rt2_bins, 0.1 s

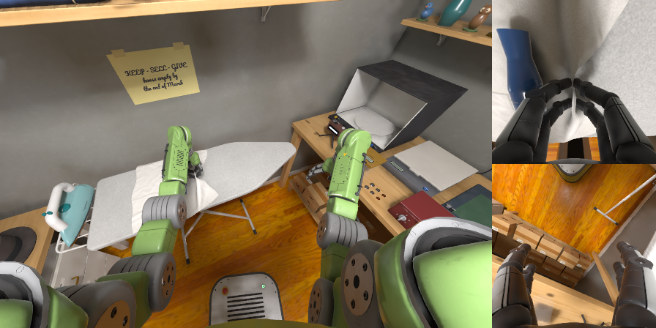R 472 -401 988, 0 0 -100, 64 77 0, 126, tips 18 -74 147, 18 74 147, -18 74 147, -18 -74 147. L 623 208 929, 0 0 -100, 25 -97 0, 0, tips 18 4 147, 18 -10 148, -18 -8 148, -18 7 147. Base. Camera 109 -8 1618, 62 -6 -78, -9 -100 0

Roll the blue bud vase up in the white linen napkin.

0 128 128 128 128 128 128 0 128 128 128 128 128 128 128 128 128 128 128 128 128 128 128 128 128 128 255 128 128 128 128 128 128 128 128 128 128 128 128 128 128 128
